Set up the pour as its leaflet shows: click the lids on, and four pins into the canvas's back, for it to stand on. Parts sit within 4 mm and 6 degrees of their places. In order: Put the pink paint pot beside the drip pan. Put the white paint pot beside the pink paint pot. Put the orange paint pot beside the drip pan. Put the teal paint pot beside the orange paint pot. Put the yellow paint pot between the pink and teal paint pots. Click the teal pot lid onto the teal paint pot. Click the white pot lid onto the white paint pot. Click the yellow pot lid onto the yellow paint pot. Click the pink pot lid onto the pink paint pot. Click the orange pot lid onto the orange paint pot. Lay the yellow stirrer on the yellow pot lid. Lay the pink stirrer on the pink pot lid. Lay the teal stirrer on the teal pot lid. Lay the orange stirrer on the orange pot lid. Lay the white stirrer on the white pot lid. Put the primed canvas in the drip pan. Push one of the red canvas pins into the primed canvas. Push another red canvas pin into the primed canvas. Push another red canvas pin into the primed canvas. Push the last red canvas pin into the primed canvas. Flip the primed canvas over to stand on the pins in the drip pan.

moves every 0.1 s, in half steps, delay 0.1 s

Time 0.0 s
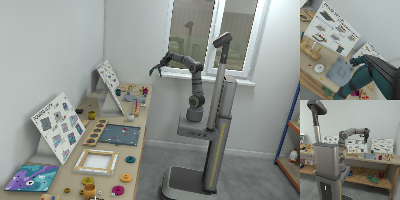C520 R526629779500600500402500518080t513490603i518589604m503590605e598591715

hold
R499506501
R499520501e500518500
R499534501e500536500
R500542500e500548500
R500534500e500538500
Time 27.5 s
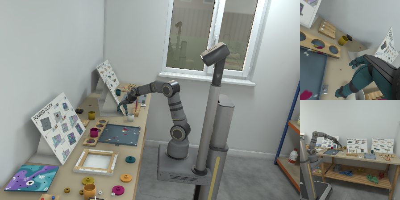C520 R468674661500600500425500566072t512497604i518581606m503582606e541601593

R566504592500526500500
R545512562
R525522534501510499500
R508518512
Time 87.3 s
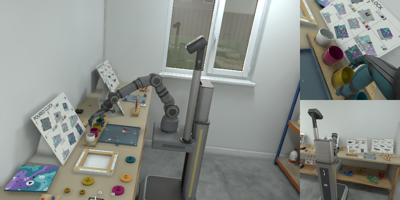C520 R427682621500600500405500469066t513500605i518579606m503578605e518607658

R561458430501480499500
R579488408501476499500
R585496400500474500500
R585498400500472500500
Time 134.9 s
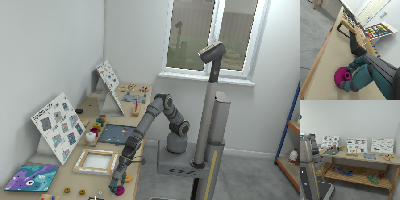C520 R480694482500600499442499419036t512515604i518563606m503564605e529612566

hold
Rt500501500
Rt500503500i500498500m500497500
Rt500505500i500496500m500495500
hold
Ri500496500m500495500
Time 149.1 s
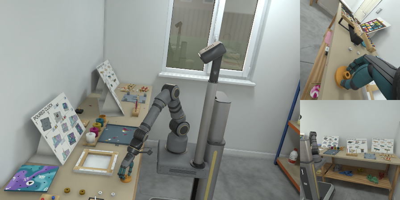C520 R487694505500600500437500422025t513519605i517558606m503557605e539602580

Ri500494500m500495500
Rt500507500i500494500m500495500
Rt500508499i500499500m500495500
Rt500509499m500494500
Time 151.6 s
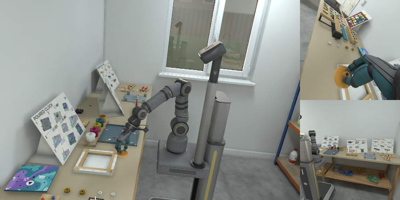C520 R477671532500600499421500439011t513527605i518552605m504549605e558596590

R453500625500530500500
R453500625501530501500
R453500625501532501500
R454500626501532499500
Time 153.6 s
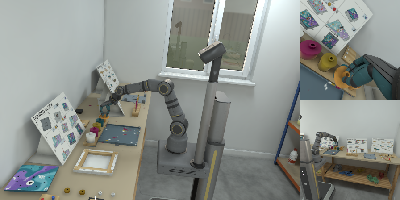C520 R436671641500600499404500528011t513527604i518552605m503548605e530606608

R460500603501526501500
R472498576501520501500
R481498551501514501500
R490498525
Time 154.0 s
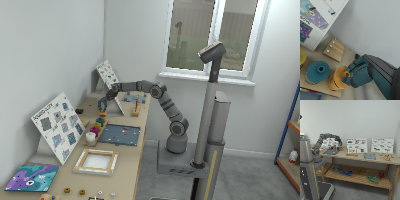C520 R430671657500600500409501541011t513527604i518552605m503548605e523612612

R494500511
R498500504
hold
hold
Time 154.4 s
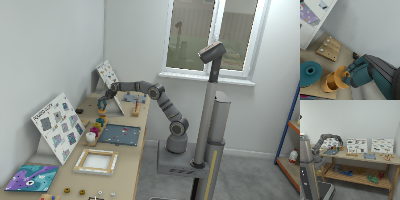C520 R428671661500600500410500544011t513527604i518552605m503548605e521614613

hold
hold
hold
R500500497
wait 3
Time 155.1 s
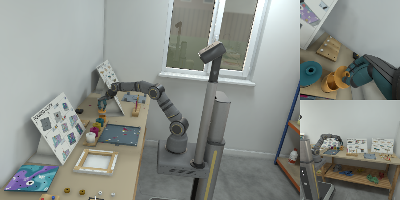C520 R428671660500600500410500544011t513527604i518552605m504548605e521614613

R508518491
R511536482
R511540482
R506530492t500514496
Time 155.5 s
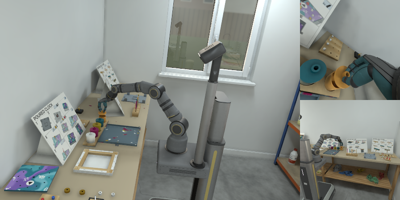C520 R430676658500600500410500544011t513527604i518552605m504548605e522612612

R501518499
hold
R500504500
hold
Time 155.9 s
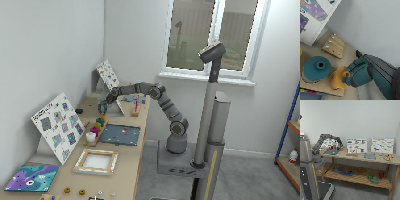C520 R430678658500600500410500544011t513527605i518552605m503548605e522613612

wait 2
R500504500
R500510500499500501500
R500518500
R499520501
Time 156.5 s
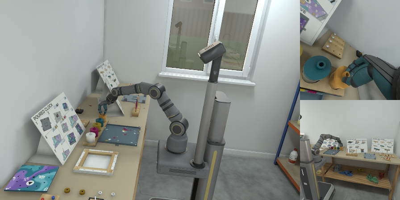C520 R430679658500600500410500544011t513527605i518552605m503548605e522613612

R500526500
R500534500
R500536500t501516495i500494498m500498500
R500538500i500493498m500497499
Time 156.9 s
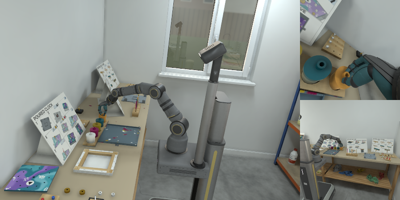C520 R430680658498600501410497544011t513525605i518550604m503547604e522613612

hold
R503538500
R503538500
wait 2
R500522500
R500508500
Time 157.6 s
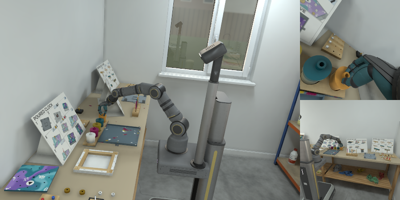C520 R430680658497600501410497544011t513524605i518549603m503546603e521613613

R500500500
R499494501
R497490503
R497488505
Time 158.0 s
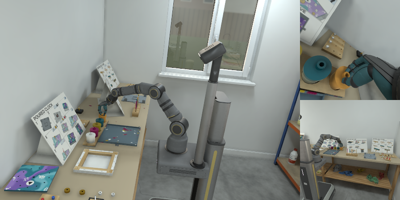C520 R430679658499600500410499544011t513526605i518551605m503547604e521613613

R497490505
hold
Rt502514495i499491497m501495498
hold
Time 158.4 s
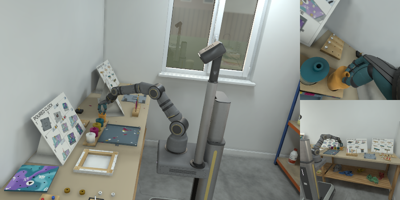C520 R429678659499600500410500544010t512526605i519551605m503547605e521613613

hold
R500502500497500497500
R501504501496500496500
R501508501496500496500
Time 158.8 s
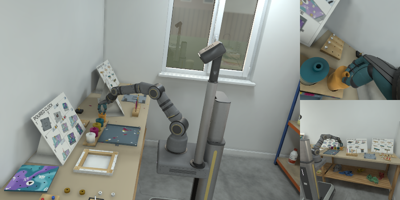C520 R429678659500600499410500544011t513526605i518551605m504547605e521613613

R501510501496500496500
R500514500
R500518500
R500526500
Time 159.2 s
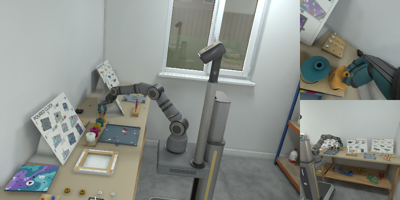C520 R429679659502600497410503544011t513526605i518551605m504547605e520615614

R501532501
R501536501
R500534500t501516495i499493498m500497499
hold
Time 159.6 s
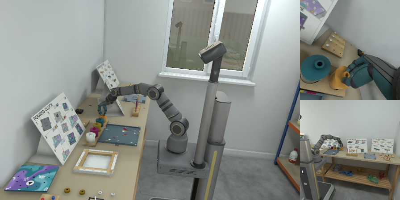C520 R429681659501600497410502544011t513525604i518550604m504546604e520615614

hold
hold
R500520500t501512497i499495499m500498499
R500508500t500504499i500498500m500499500
R500504500t500499500i500501500m500501500
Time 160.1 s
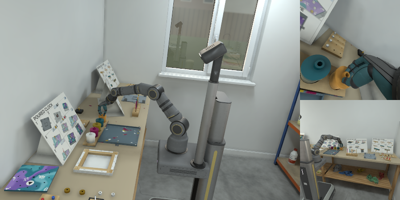C520 R429681659502600497410503544011t513525604i518551604m504547604e519615614

R500502500t500498500i500502500
R500500500t500498500i500503500m500502500
R500492500t500498500i500503500m500503500
R500466500t500495500i500507500m500508500
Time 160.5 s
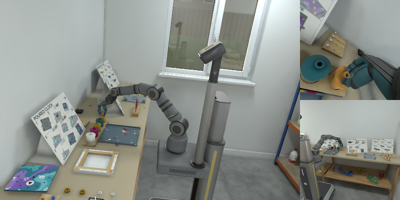C520 R429680659503600497410504544015t513523605i518552604m504548605e520615614

R501432501t500493500i500510501m500514501
R505400503t500495500i500507501m500511501
R515388505500502500500
R546404513500504500500
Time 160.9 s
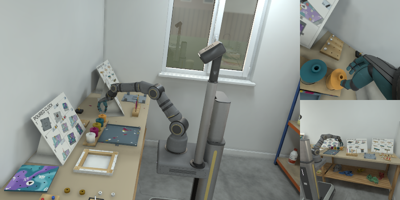C520 R430668659503600497410504544031t513517605i518561605m504561605e522613613

R578430524501506501500m500501500
R607464536501506501500
R616484544501508501500
R614498553500508500500
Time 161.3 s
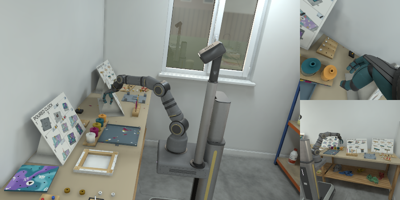C520 R444657664501600498412502547033t513516605i518562605m504562605e534604611

R608500564501508499500
R597500579501508499500
R590500589501508499500
R579500598500508500500
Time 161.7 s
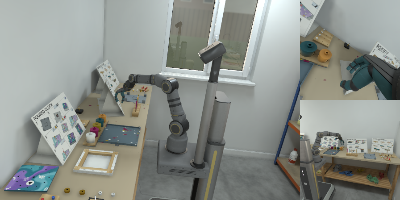C520 R461657673501600499414501550033t513516605i518562605m504562605e541601610

R573502603500508500500
R570502606501508499500
R570500606501508499500
R569500605503508500500
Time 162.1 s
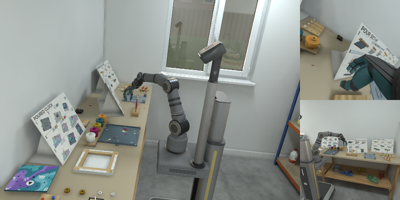C520 R474657691501600499416501555033t513516605i518562605m504562605e542603616

R566500602501508501500
R557500585503506500500
R543500566
R525500537501502499500
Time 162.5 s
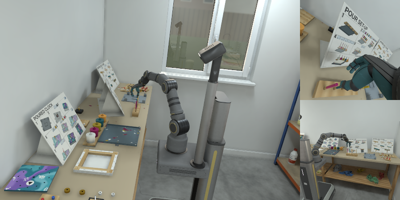C520 R486657709501600499419501558033t513516605i518562605m504562605e542608626

R510500518500502500500
hold
hold
hold
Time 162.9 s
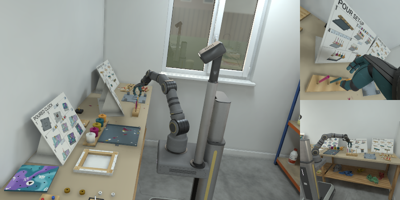C520 R489657714501600500419501559033t513516605i518562605m504562605e542610629

hold
hold
R496500498
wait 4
B500496500
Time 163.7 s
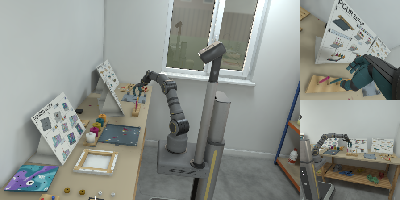C520 R489657714501600500419501559033t513516605i518562605m504562605e541610629

B499484499
B498468499
B498453499
B498446498
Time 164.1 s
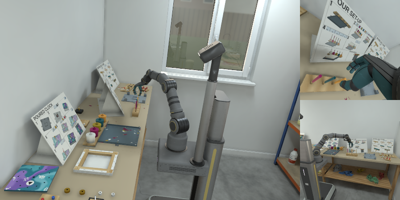C520 R490656722501600500420501559033t513516605i518562605m504562605e542610635

B497445498
B497452498
B498465499
B499483500
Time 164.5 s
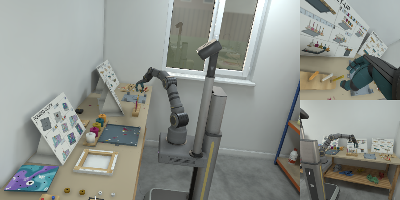C520 R493657744501600499420501560033t513516605i518562605m504562605e545610656

hold
hold
hold
hold
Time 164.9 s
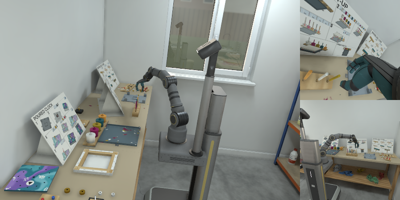C520 R493657746501600500420501560033t513516605i518562605m504562605e545610660

hold
hold
R497508503
R494516505501500501500
R494516505
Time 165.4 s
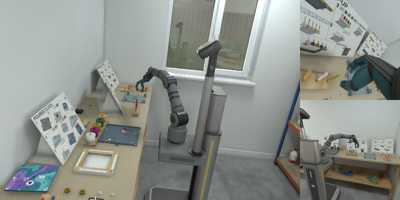C520 R493658746501600500420501560033t513516605i518562605m504562605e545610661

R496510501
hold
hold
hold
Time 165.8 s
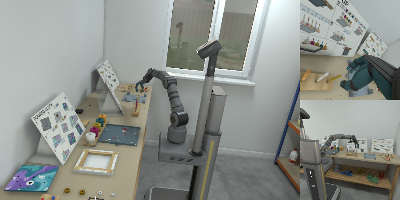C520 R492659746500600500420500560033t513516605i518562605m504562605e545610661

R493522493t500503500i500497500m500497500
R488544487i500498500m500498500
R488562487t501508499i499495499m500497499
R493562493t500501500i500499500m500499500
R499552499t500505499i500496499m500497499
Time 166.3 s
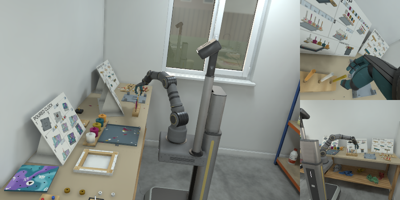C520 R491667744500600500420500560025t513521604i518558605m504560605e545610660

R500540500t499499500i500500501m500498500
R500522500t500503500i500498500m500499500
R500510500t500498500i500501500m500501500
Rm500500501
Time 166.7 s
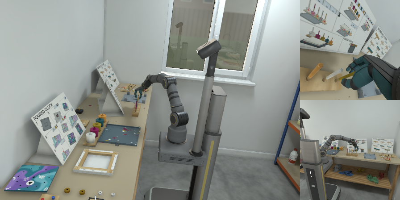C520 R491673744500600500420500560022t513523604i518557605m504558605e544610661

Rt500498500i500501500
R499500499m500499500
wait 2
Rt500502500i500498500m500497500
Rt500504500i500495500m500495500
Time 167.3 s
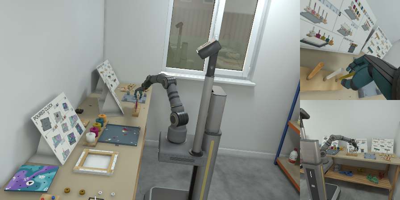C520 R491674744500600500420500560024t513521604i518558605m504557605e544610661

hold
Rt500504500i500495500m500495500
Ri500495500m500495500
Rt500503500i500495500m500495500
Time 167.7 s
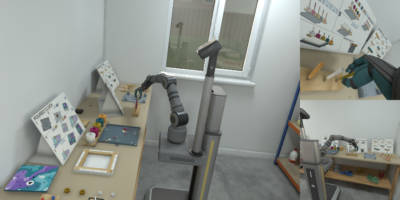C520 R491674744500600500420500560014t513525604i518552605m504552605e544610661

Rt500503500i500495500m500495500
Rt500503500i500495500m500495500
Rt500503500i500495500m500495500
Rt500504501i500494500m500495500
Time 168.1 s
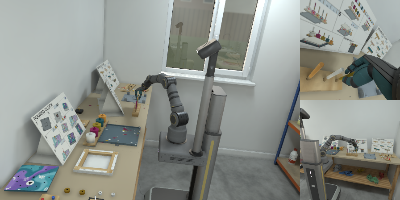C520 R491674744500600500420500560006t513528604i518547606m504546605e544610661

hold
Rt500501499i500498499m500499499
Rt500504498i499498499m500499499
hold
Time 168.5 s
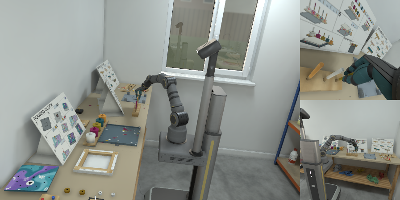C520 R491674744500600500420500560001t513529605i518543606m504543606e544610661

Rt500506498i500496499m500496499
Rt500506499
hold
hold
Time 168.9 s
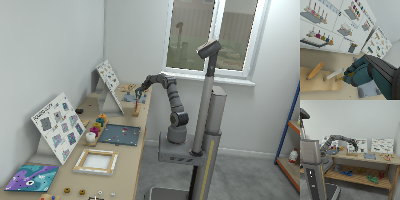C520 R491674744500600500420500560000t513530604i518541605m503543606e544610661

R500478500
R500454500
R500426500
R499410501
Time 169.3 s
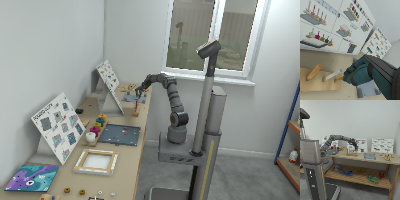C520 R491669744500600500420500560000t513531605i518541605m503543606e545610660

R497392500
R497378497
R489376478500496500500
R477388456500492500500
